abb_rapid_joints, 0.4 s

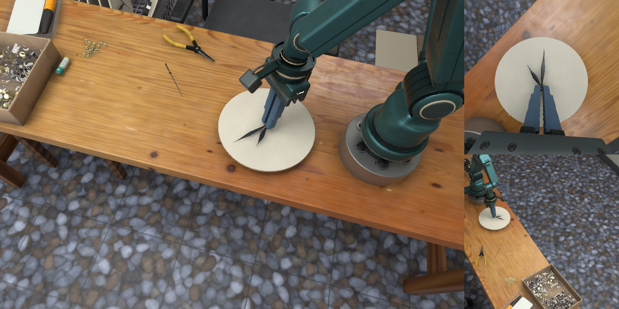R joints -9 14 130 7 31 141, 226 9 763, 7 7 -99, 68 -73 0, 5. Camera 229 371 1293, 8 -45 -89, -97 -25 4
MoveAbsJ [-9.1,13.7,130.5,6.6,31.1,140.8], vmax, fine, tool0;
g_MoveTo 4.7;

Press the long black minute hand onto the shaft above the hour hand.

MoveAbsJ [-12.8,16.3,125.8,0.2,37.8,149.7], vmax, fine, tool0;
g_MoveTo 7.3;
